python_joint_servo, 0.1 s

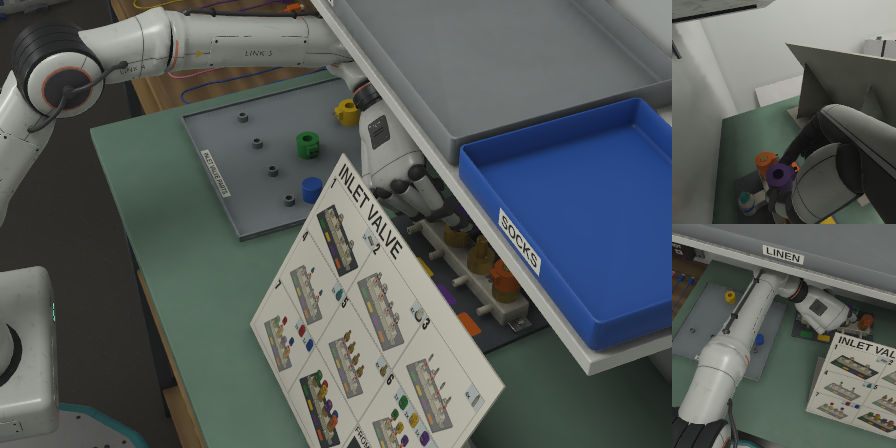R joints -12 35 72 -86 93 131, 801 -80 133, 62 -33 -71, -44 -90 3, 16, tips 22 41 176, 22 92 177, 9 64 89, -14 61 80, -31 60 72. Torso joints 320. Base. Camera 407 -1131 1130, 14 72 -68, 98 -22 -3
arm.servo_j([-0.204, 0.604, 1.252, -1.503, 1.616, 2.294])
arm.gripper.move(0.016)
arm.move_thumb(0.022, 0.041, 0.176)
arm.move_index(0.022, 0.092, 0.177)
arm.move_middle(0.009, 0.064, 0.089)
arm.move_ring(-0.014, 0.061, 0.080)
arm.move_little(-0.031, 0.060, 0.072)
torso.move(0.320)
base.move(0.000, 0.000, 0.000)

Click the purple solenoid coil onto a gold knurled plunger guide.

arm.servo_j([-0.172, 0.663, 1.155, -1.485, 1.646, 2.215])
arm.gripper.move(0.001)
arm.move_thumb(0.024, 0.068, 0.167)
arm.move_index(0.026, 0.068, 0.169)
arm.move_ring(-0.015, 0.061, 0.080)
arm.move_little(-0.030, 0.059, 0.073)
